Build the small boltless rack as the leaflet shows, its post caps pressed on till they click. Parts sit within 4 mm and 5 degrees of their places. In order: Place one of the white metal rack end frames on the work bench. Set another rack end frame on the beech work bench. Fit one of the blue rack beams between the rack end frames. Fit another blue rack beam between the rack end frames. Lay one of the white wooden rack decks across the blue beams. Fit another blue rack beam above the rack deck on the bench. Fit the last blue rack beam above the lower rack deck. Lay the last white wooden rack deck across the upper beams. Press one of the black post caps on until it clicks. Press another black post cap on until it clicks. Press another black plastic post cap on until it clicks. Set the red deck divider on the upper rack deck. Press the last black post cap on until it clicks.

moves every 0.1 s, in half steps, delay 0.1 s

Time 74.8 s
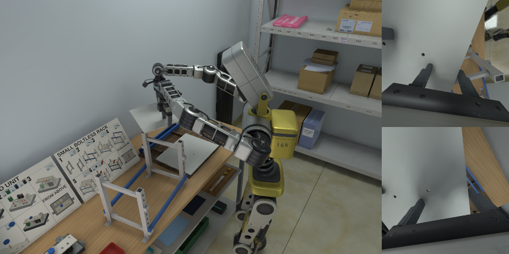C534 R444705602504600493450508586106e510659608 L455705557494599509551511415062e493657485

B500500578
B500500578
B500500576
L496496513505498505500 B500500573
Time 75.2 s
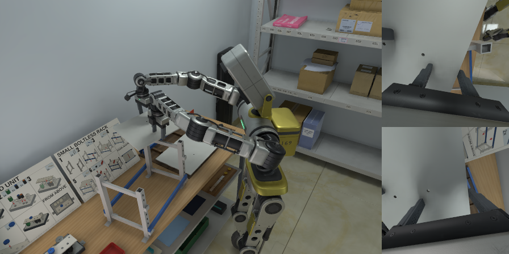C534 R426705567506600495431508572106e490659588 L449705526492599508570511430062e502656466

L496496513 B500500569
B500500563
B500500556
R513498486 B500500547
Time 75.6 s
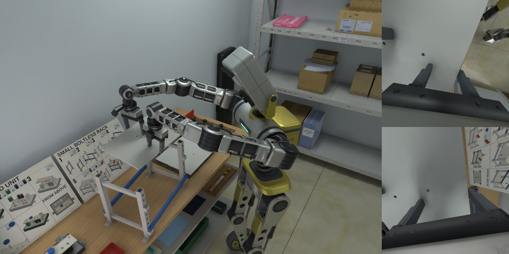C534 R419705535507600496418508556106e477659570 L449705499490599506583511446062e513656452

B500500538
R512496488 B500500528
R512496490 L491494515 B500500518
hold
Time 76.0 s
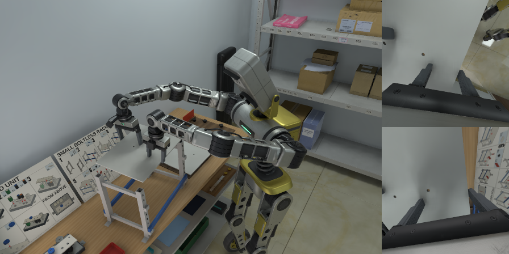C534 R417705518507600497412508547106e472659561 L451705486490599505589511455062e519656446

hold
hold
hold
L492496511
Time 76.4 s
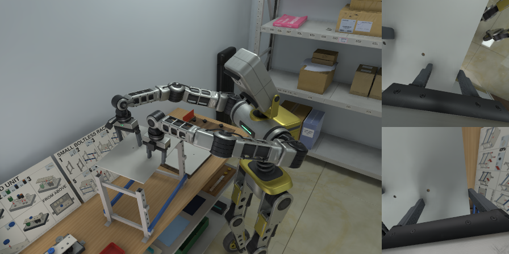C534 R417705518507600497412508547106e472659561 L451705485490599504589511456062e519656447

hold
hold
R514500478497490495500 L497498508503496505500
R514502470497486495500 L501500504503492505500
R515500472 L499498504505492505500
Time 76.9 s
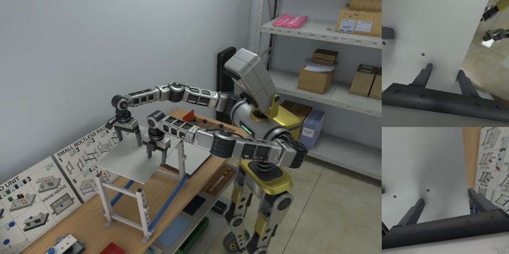C534 R417705517507600497411508544106e472660559 L452706485490599504590511457062e520656445

hold
R513496486 L492494511
hold
hold
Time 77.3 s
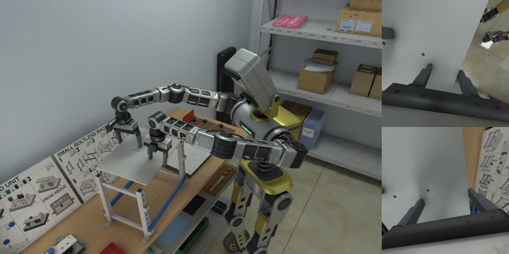C534 R417705515507600497410508543106e472660558 L453706485490599504591511459062e520656444

R513514484495494495500 L490510508
R513532484 L490530508
R513552484 L490548508
R513564486 L490560510503498507500
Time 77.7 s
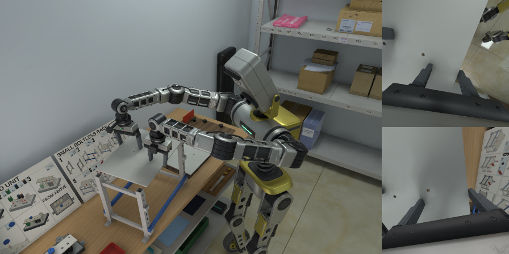C534 R417710515507600497410508542106e471663560 L453711484490599504591511459062e519659443

R515568486 L490566510
R515568486 L490566510
R515568484 L490564508
R515570484 L490566510
